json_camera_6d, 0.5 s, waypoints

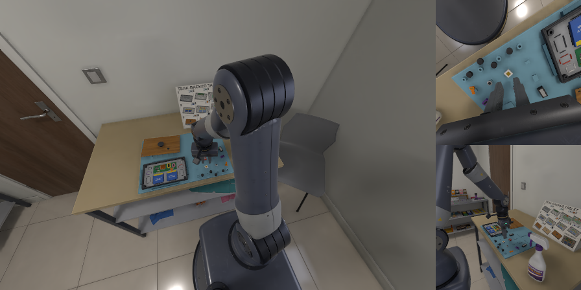R -56 76 729, 0 59 81, -100 1 0, 22. Base. Camera 675, 0 -63 -77
{"arm": {"position": [-0.056, 0.076, 0.729], "rotation": [0.009, 0.808, -0.590, -1.000, 0.009, -0.003], "gripper": 0.022}, "base": [0.000, 0.000, 0.000]}

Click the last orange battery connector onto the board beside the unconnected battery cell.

{"arm": {"position": [0.037, 0.077, 0.746], "rotation": [-0.114, 0.820, -0.561, -0.993, -0.087, 0.074], "gripper": 0.022}, "base": [0.000, 0.000, 0.000]}
